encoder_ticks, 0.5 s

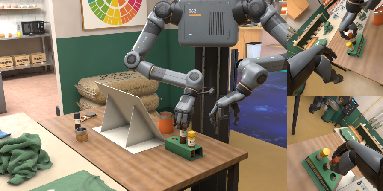R joints 21 34 -82 110 -12 -89 101, 385 -49 932, -1 -7 -100, 97 -25 1, 20, tips 16 29 123, 25 62 124, 6 67 124, -14 43 56. L joints 15 51 -39 115 65 -56 -30, 468 131 996, 1 0 -100, -31 95 0, 62, tips 17 -7 124, 27 -86 125, 6 -87 125, -13 -40 66. Torso joints 874. Base. Camera 1749 239 1459, -91 -32 -26, -32 95 -3
2286,2433,1118,3299,1916,1032,3194,20,16,29,123,25,62,124,6,67,124,-14,43,56,2214,2630,1600,3352,2788,1417,1707,62,17,-7,124,27,-86,125,6,-87,125,-13,-40,66,874,0,0,2048

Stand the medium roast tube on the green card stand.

2289,2430,1105,3276,1914,1048,3211,5,18,49,117,25,56,122,6,54,119,-13,42,57,2214,2631,1600,3353,2788,1416,1707,63,17,-7,124,27,-86,125,6,-87,125,-13,-40,66,874,0,0,2048
